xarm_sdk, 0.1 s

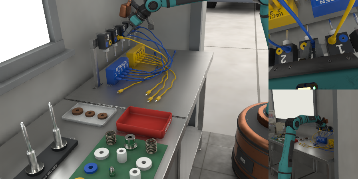R 860 421 1014, 66 11 -74, -16 99 0, 13. Camera 89 1572 1349, 49 -76 -44, -85 -52 -6
arm.set_servo_cartesian([860.3, 421.3, 1014.1, -180.0, 42.3, -170.6])
arm.set_gripper_position(99)

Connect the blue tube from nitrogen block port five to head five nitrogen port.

arm.set_servo_cartesian([858.3, 420.8, 1014.3, -179.9, 42.2, -170.6])
arm.set_gripper_position(184)
